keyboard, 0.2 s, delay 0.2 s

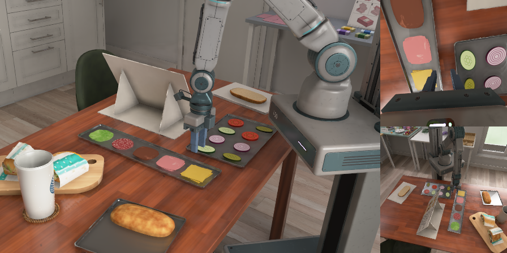R 61 658 1173, 0 100 0, 56 0 83, 34. Base. Camera 717, 2 45 89, 100 -5 0

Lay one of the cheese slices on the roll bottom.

> a8 f8 s17
